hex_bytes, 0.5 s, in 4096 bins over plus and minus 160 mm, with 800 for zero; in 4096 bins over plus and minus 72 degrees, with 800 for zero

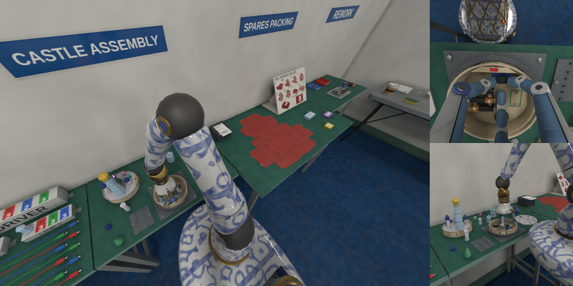R -215 703 286, 6 99 -10, -99 5 -12, 20, tips 0 -19 146, 18 10 146, -12 7 144. Base. Camera 739, 0 73 68, 100 0 0

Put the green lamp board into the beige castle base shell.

5EA9755D67EE7E77A0CEB8007E680080B8118057DA810810800800800
